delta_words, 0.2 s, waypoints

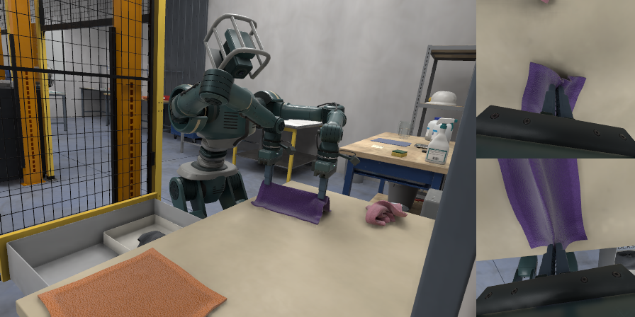R 139 333 1056, 1 100 0, -51 1 -86, 4. L 312 334 955, 1 100 0, -51 1 -86, 4. Base. Camera 568, 2 24 97, 100 -8 0

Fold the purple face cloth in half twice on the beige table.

R right 2 up 18 away 7 ccw 1 close 4 L right 2 up 19 away 5 ccw 1 close 4 B500500500
